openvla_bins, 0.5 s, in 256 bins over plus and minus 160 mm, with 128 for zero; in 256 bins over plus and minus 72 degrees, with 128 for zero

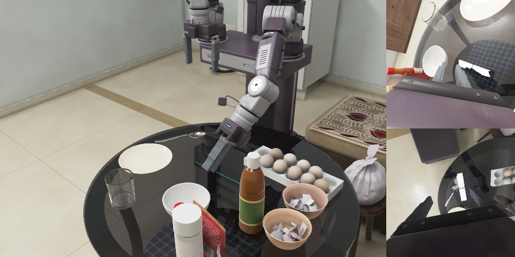R 30 -227 1308, 5 87 50, 73 31 -61, 110. L 49 109 1070, -55 82 14, 47 17 87, 28. Camera 1239, -5 -87 -49

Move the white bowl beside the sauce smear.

128 128 128 128 128 128 255 104 130 128 150 77 130 65
